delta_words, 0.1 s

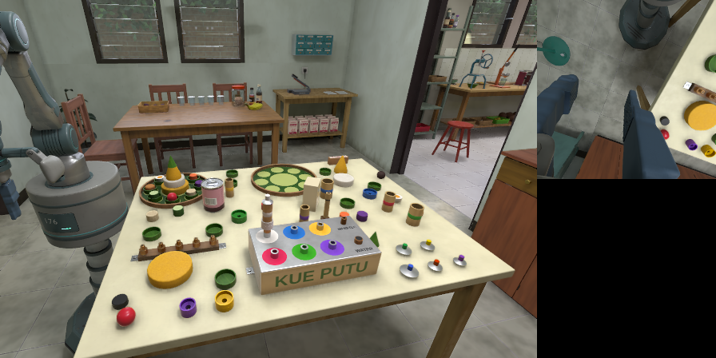R -683 431 633, -6 100 3, 94 5 33, 70. Base. Camera 694, 1 45 89, 100 -1 0

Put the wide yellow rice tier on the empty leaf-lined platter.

R right 51 down 21 away 11 tipaway 1 ccw 8 tipleft 1 B500500500
